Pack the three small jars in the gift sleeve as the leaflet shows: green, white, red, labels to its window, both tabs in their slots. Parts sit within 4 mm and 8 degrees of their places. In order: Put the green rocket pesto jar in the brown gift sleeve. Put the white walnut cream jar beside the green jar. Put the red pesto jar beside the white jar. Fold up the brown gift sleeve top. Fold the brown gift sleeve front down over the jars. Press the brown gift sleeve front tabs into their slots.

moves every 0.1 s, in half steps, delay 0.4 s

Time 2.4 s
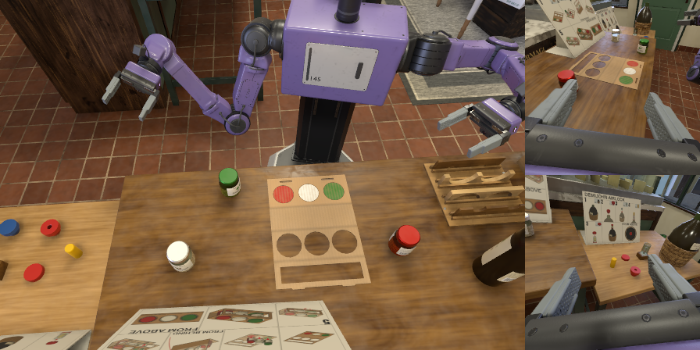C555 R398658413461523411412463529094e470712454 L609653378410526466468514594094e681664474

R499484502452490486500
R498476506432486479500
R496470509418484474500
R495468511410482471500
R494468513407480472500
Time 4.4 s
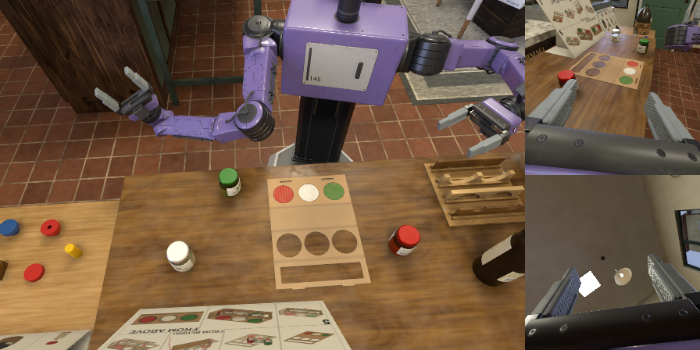C555 R393642426459409493415541466094e489663406 L609653378410526466468514594094e681664473

R507508500408488464500e498310552
R519514487407492462500e503320568
R535520468411496457500e509336582
R552526451412500451500
R572532429416504446500
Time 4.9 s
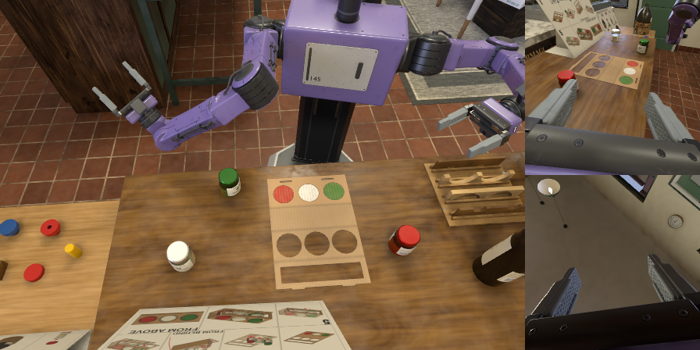C555 R391642431439432540429525434094e490632405 L609653378410526466468514594094e681664473

R589536411420506439500
R601540402426508435500
R606540401429506431500
R608538405431504427500
R608536412432502423500e454446580
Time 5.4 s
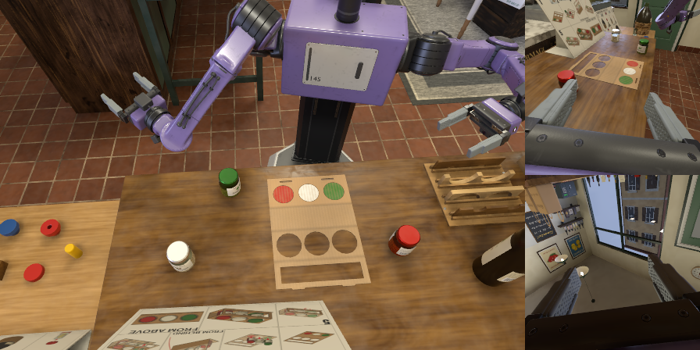C555 R400647422426487566434503425094e492601420 L609652378410526466468514594094e681664473

R606532418433500421500
R604530424436498421496
R604526429436496421500
R604522432436494421500
R605518434436492421500e398496590
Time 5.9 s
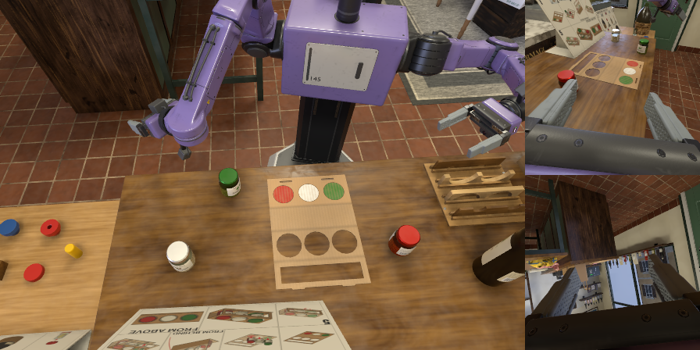C555 R421655404437552558432499427094e489586436 L609653378410526466468514594094e681664473

R606516435436492421500e391510585
R606514435437492419500e386526582
R608510434437492419497e362554579
R608508434437492419500e343586573
R604506436439492420500e336616563
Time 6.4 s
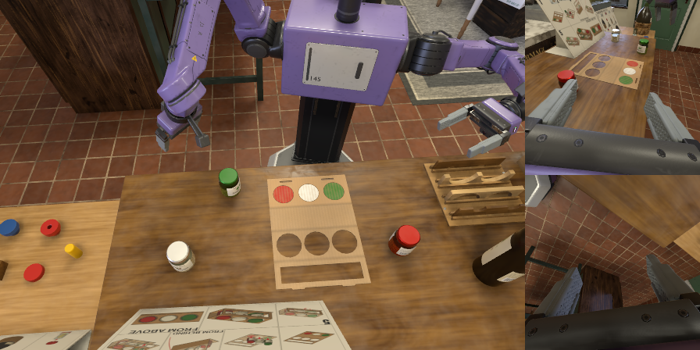C555 R442659389476595522435502424090e472581453 L609652378410526466468514594094e681664473

R593512443443494428500e349636548
R578522452453496438500e373642531
R553536469467498457500e408624516
R529544483e441592507
R511538495e467556501
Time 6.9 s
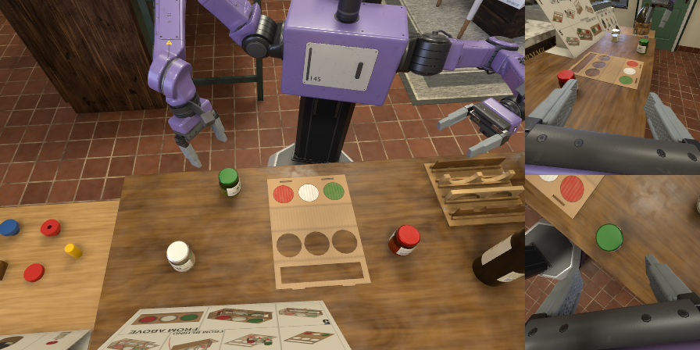C555 R463660376529594481441501419087e447591468 L609652378410526466469514594094e681664473

R503524500498500496500e486528500
hold
hold
R500502500
hold
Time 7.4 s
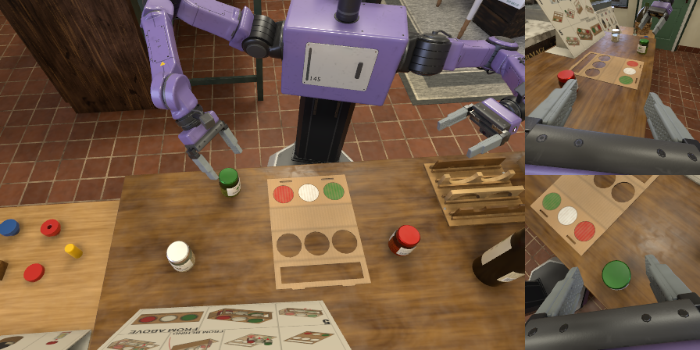C555 R472666371549580465442500418087e429612472 L609652378410526466468514594094e681664473

R501508498
R502520497e491518496
R505536496e487526491
R506550495
R506552495
R506548495
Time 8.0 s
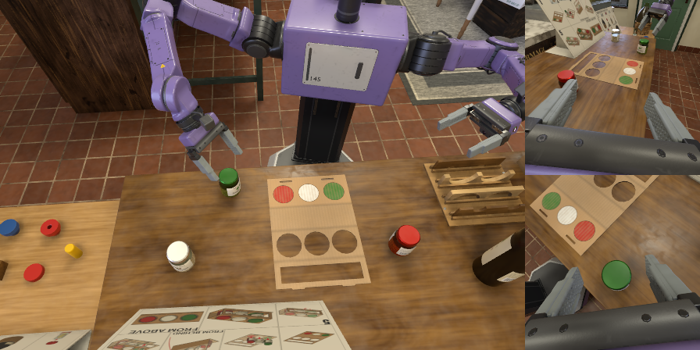C555 R472667371550579465443500418087e428614472 L609652378410526466468514594094e681664473

R505534496
hold
R501508498
hold
hold
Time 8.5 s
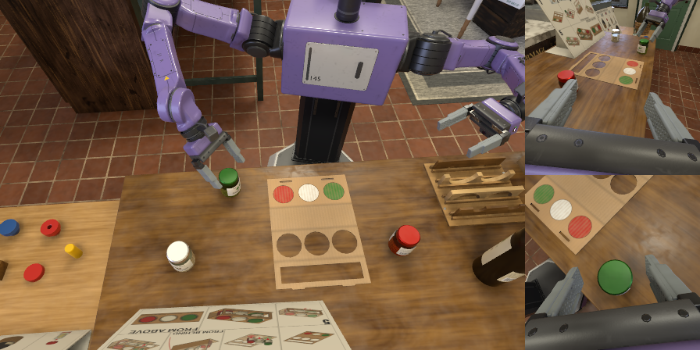C555 R473676370550579465443500418087e426618470 L609652378410526466468514594094e681664474

hold
R500500500500500500460
R500500500500500500460
R500500500500500500460
R500500500500500500487
hold
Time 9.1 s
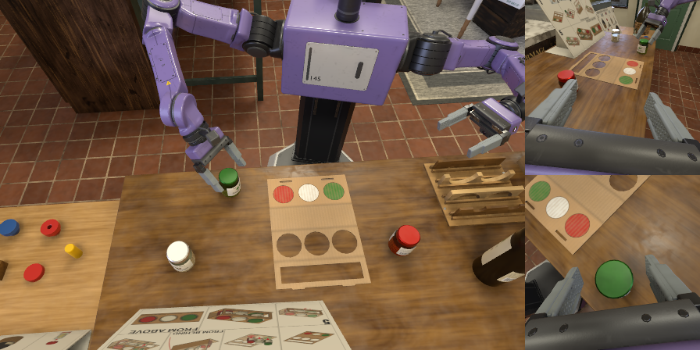C555 R473678369550579465443500418087e426618469 L609652378410526466468514594094e681664474

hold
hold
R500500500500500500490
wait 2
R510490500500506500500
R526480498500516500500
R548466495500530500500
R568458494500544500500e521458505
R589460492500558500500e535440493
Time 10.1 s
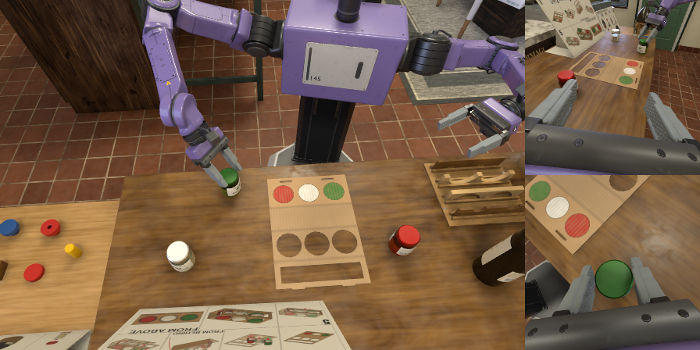C555 R473678369550579465443500418051e426618469 L609652378410526466468514594094e681664474

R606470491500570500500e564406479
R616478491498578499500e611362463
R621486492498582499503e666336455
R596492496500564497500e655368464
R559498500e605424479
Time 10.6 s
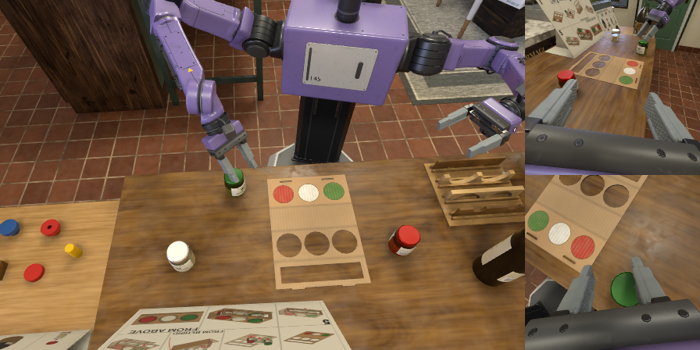C555 R484672368539580454424500435047e429612469 L609652378410526466468514594094e681664473

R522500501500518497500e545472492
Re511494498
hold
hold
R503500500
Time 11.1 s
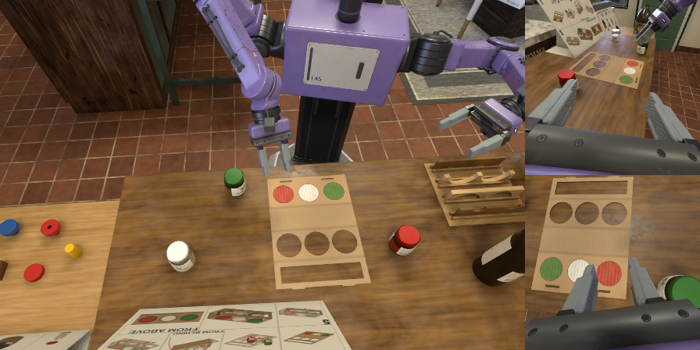C555 R503669367516580442404499473044e454587462 L610653378410526466468514594094e681664473

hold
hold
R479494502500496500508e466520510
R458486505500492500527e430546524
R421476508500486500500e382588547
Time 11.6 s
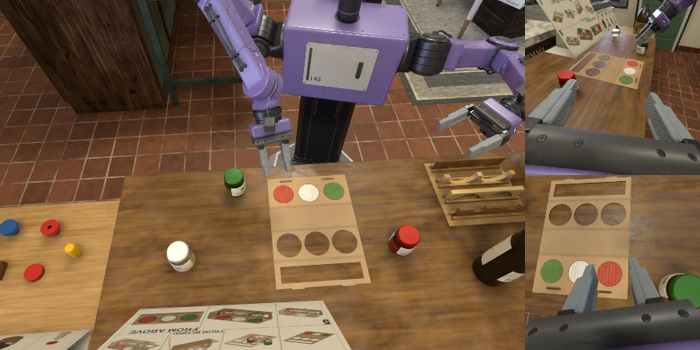C555 R503669367515580441403500475044e455586462 L610653378410526466468514594094e681664473

R392470512498480499514e360626563
R375478515498476499500e361656569
R376492516498476499500e383664562
R402514514500482500500e418642543
R433526509e450606526
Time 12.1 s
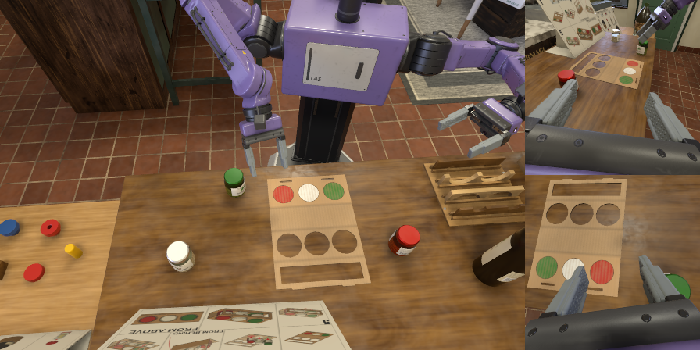C555 R496667367518579442405500470084e447592465 L610653378410526466468514594094e681664473

R463526504502496501500
hold
R494506501
hold
hold
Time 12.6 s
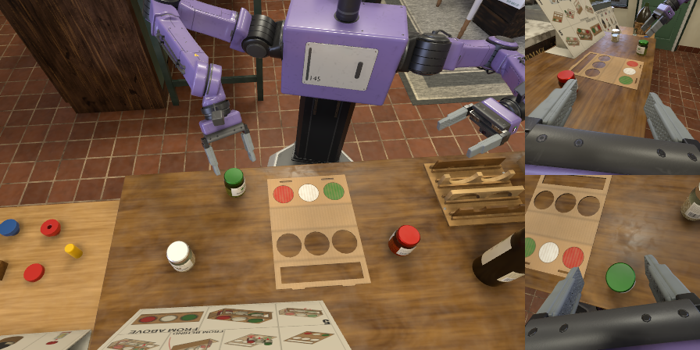C555 R476667370526579444409500458085e425620476 L609652378410526466468514594094e681664473

hold
R501512498
R501524496e496512492
R503538492e494518488
R504544491
R503544492
R503536492
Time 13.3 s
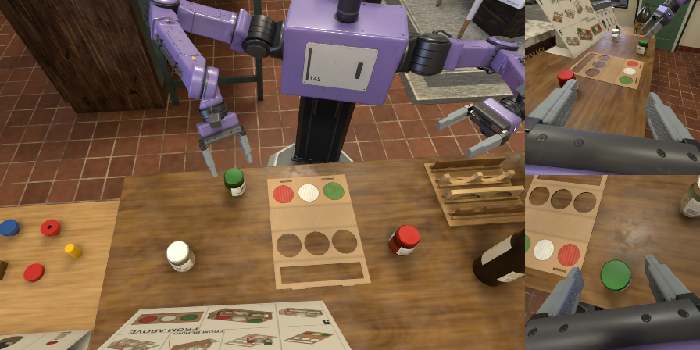C555 R475669370526579445409500458085e424623476 L609652378410526466468514594094e681664473

R502522497500498500500
hold
hold
hold
hold
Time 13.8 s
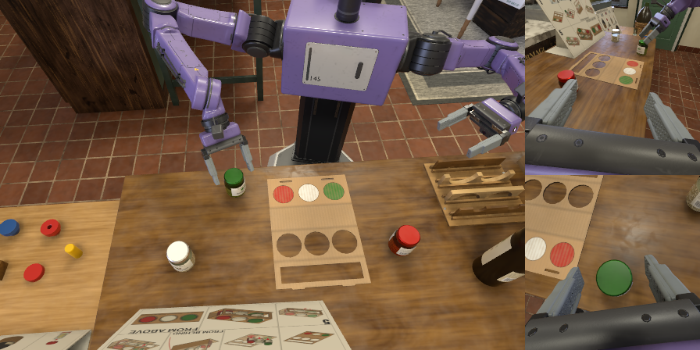C555 R475677369526579445409500458085e423626474 L609652378410526466468514594094e681664474

R500500500500500500460
R500500500500500500460
R500500500500500500464
hold
hold
hold
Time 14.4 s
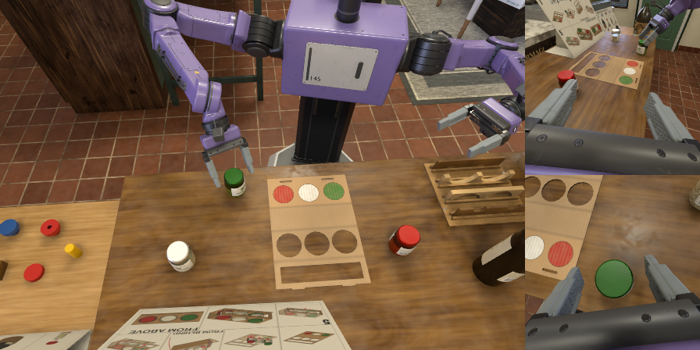C555 R476678368526579445410500457080e423626473 L609652378410526466468514594094e681664473

R500500500500500500490
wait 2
R511490498500508500500
R527478497500518500500
R552464495500534500500
R577456495500550500500
R601458495500568500500
R619468493500580500500
R631480494498588499500
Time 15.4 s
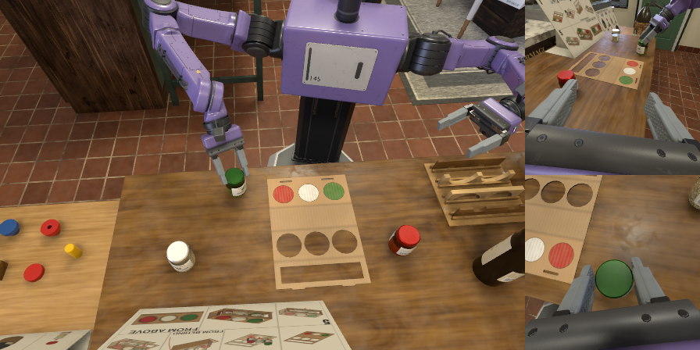C555 R477677368524579444408500460051e424624472 L609652378410526466468514594094e681664473

R638486494498592499500
R642488497496594499500
R644490501497594500500
R644492504498592499500
R643496505498588499500
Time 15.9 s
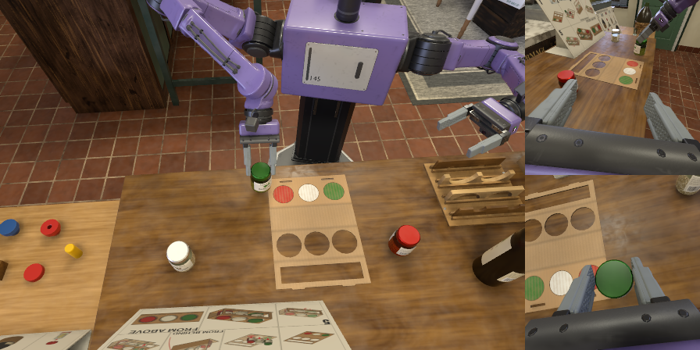C555 R495670367497580440400499504051e440601456 L609652378410526466468514594094e681664473

R633506505498578499500
R617516507498566499500
R591520506498546499500
R565520504498530499500
R537514504498516499500
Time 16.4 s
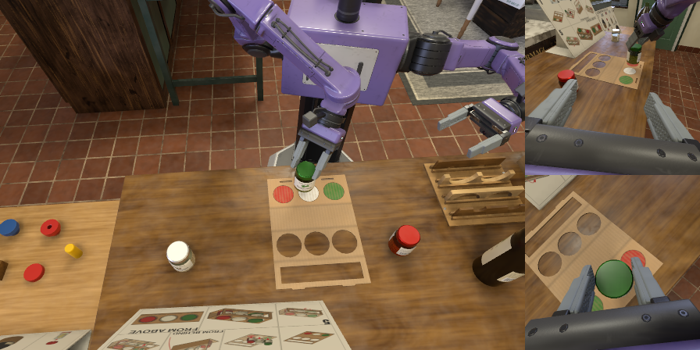C555 R523668366461579453422500563051e480589434 L609653378410526466468514594094e681664473

R516506502
hold
hold
hold
R498512499502494501500
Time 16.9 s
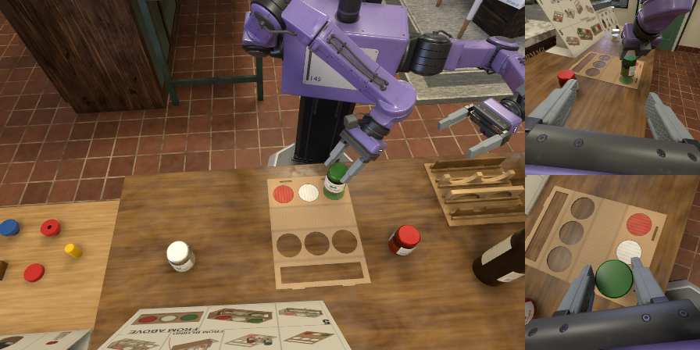C555 R541671367448579467447500585051e504595427 L610653378410526466468514594094e681664473

R497524498502490501500
R497532498500490500500
R497530498500492500500
R498520499
R499510502
hold
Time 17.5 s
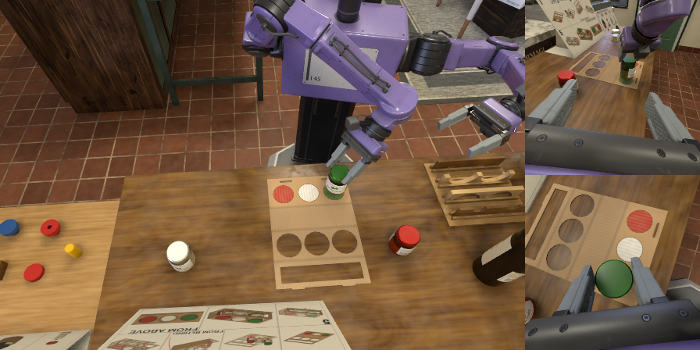C555 R541673367448579467446500584051e504596426 L609652378410526466468514594094e681664473

hold
R499502502500500500510
R499502502500500500508
hold
hold
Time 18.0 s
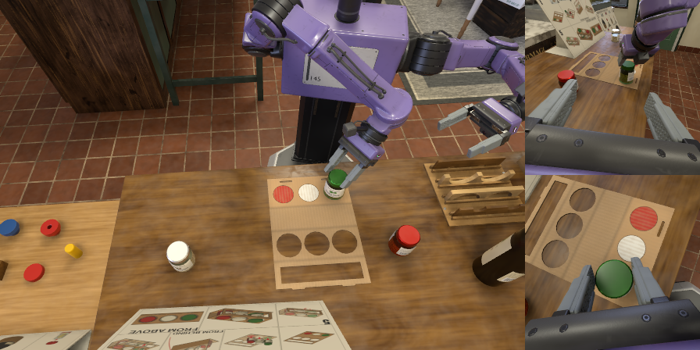C555 R541677367450579465443500582051e504597424 L609652378410526466468514594094e681664473

hold
hold
R500498500500500500485
hold
hold
hold
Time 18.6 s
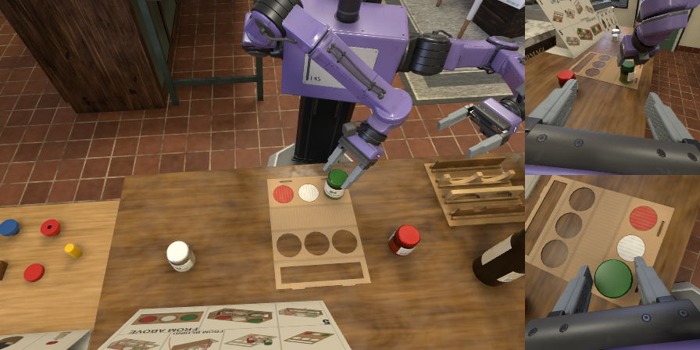C555 R541677367450579465443500582059e504597424 L609653378410526466468514594094e681664473

hold
R500500500500500500490
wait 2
R500486500500492500500
R501472498500482500500
R501470496500458500500e462472522
R503476495500434500500
R505486496500416500500
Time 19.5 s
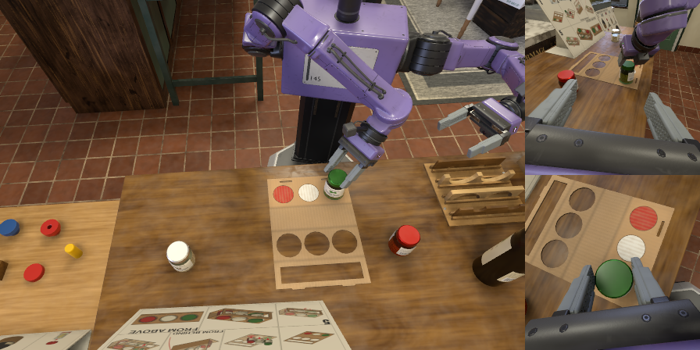C555 R541677367450579465443500582051e504597424 L609652378410526466468514594094e681664473

R507490497500406500500
R508492499500404500500
R510492500500402500500
R510494500500402500500
R509496501500402500500e382526515
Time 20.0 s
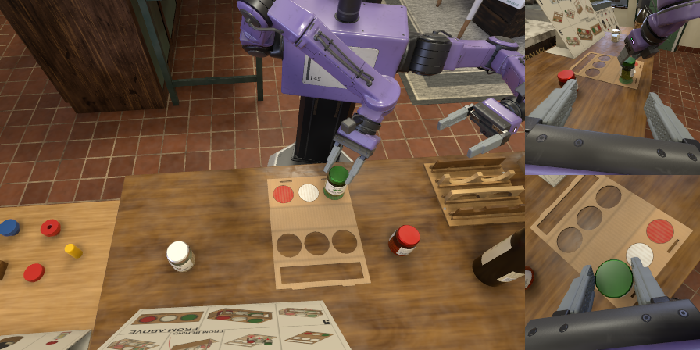C555 R541673366465579450418500557051e496593428 L610653378410526466468514594094e681664473

R509498501500402500500e386536513
R508498503500402500500e392548512
R509498504500402500500e397558508
R507498505500402497500e406570502
R507498505500402497500e416580495
